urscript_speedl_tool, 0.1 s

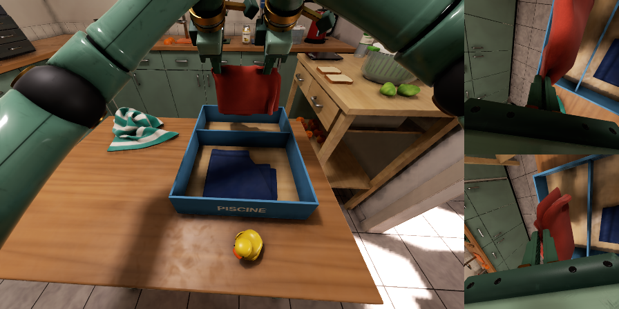R 96 137 465, 2 85 52, -3 52 -85, 7. L -42 139 475, 3 85 52, -5 52 -85, 3. Base. Head 3 46. Camera 398, 0 72 70, 100 0 0

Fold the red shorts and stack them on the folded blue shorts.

speedl(in_tool([-0.003, 0.051, 0.072, 0.03, 0.00, 0.00]), a=5) # right
rq_move(246) # right
speedl(in_tool([0.000, 0.049, 0.074, 0.00, 0.00, 0.00]), a=5) # left
rq_move(255) # left
set_base([0.000, 0.000, 0.00])
set_head([0.00, 0.00])
